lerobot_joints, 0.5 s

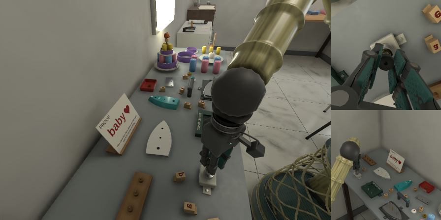R joints 143 14 32 97 -34 -60 109, 754 -79 898, 0 0 -100, 94 33 0, 21. Torso joints 411. Camera 921 114 1279, -14 -75 -65, -98 20 -2
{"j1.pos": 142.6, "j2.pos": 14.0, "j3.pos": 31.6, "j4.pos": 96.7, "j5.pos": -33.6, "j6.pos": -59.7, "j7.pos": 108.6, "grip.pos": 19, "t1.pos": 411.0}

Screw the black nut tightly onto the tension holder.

{"j1.pos": 148.1, "j2.pos": 2.6, "j3.pos": 18.8, "j4.pos": 96.9, "j5.pos": -15.0, "j6.pos": -54.1, "j7.pos": 157.5, "grip.pos": 0, "t1.pos": 410.7}
